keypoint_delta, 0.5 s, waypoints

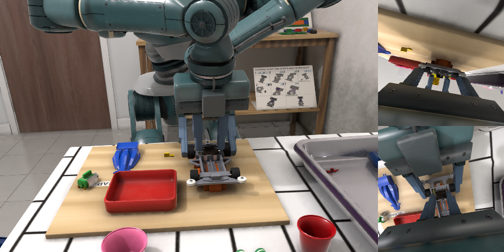R 28 228 494, -1 98 21, 100 0 5, 27. L 26 248 509, 2 60 -80, 100 1 3, 74. Base. Camera 283, -1 37 93, 100 3 0

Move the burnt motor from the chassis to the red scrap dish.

R500502499528500501474500498 L501512498491505505507505506 B500500500
